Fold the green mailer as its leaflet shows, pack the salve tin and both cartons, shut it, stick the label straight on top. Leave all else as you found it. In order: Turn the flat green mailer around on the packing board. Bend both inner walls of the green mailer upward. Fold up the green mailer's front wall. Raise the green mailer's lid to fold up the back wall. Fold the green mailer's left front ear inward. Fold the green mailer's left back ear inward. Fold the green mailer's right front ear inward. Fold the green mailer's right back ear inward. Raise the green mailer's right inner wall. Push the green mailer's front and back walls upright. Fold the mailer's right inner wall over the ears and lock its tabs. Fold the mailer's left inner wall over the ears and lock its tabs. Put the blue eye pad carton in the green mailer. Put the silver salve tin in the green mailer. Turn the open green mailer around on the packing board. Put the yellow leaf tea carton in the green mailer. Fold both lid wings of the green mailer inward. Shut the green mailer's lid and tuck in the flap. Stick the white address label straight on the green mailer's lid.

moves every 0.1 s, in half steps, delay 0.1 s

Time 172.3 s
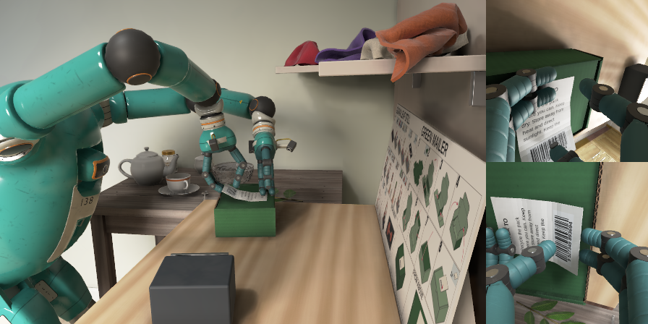C512 R488575510518598500402518500022t500480646i512521647m488519646e453497443 L513575507501576435500435424023t500521646i512481646m488481646e465526602

Lm500487503
R504502501 Li500484503
hold
Li500483503
Lm500487503
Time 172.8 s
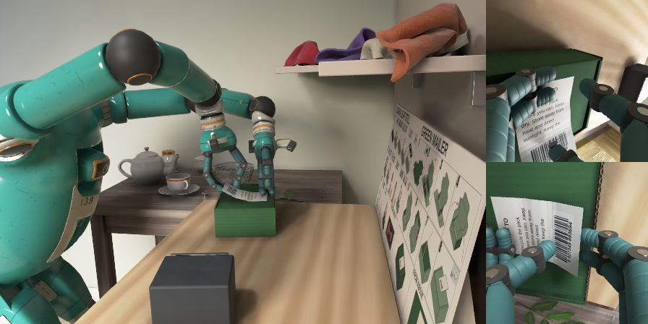C512 R488575510518598500402518500021t500480646i512519647m488519646e453498443 L513575507501576435500435424023t500521646i512481646m488481646e465526602

hold
R498490498t500491500i500508500m500508500 L501506504
R489470496t500483500i500516500m500516500 L499480504
R483456480502492500500t500482500i500518500m500517500 L482468505i500485503m500488503
R477454455506480497500 L454470503i500492502m500498501
